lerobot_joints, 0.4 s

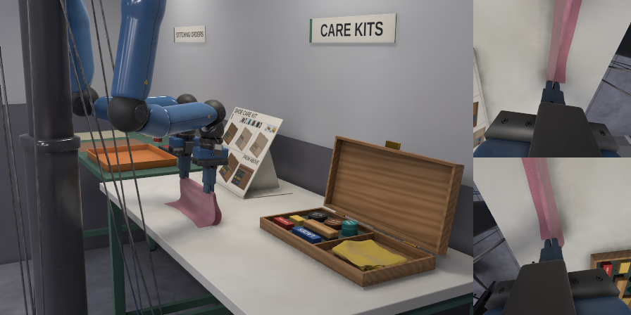R joints -11 -23 113 2 -94 -63, 276 -169 103, -6 2 -100, 96 -27 -6, 2. L joints -36 -5 98 1 -96 -70, 331 25 103, -6 2 -100, -96 28 6, 2. Torso joints 845. Base. Camera -722 -1410 525, 65 73 -20, 75 -67 0
{"right_j1.pos": -11.2, "right_j2.pos": -22.5, "right_j3.pos": 113.1, "right_j4.pos": 2.0, "right_j5.pos": -93.6, "right_j6.pos": -62.9, "right_grip.pos": 2, "left_j1.pos": -36.4, "left_j2.pos": -4.5, "left_j3.pos": 97.8, "left_j4.pos": 1.1, "left_j5.pos": -96.5, "left_j6.pos": -69.7, "left_grip.pos": 2, "t1.pos": 845.0, "forward.pos": 0.0, "left.pos": 0.0, "turn_left.pos": 0.0}

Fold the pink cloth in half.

{"right_j1.pos": -6.3, "right_j2.pos": -14.4, "right_j3.pos": 100.2, "right_j4.pos": 2.5, "right_j5.pos": -91.5, "right_j6.pos": -68.0, "right_grip.pos": 4, "left_j1.pos": -33.7, "left_j2.pos": 4.0, "left_j3.pos": 81.2, "left_j4.pos": 1.7, "left_j5.pos": -91.2, "left_j6.pos": -72.5, "left_grip.pos": 4, "t1.pos": 845.0, "forward.pos": -0.2, "left.pos": 0.0, "turn_left.pos": 0.0}
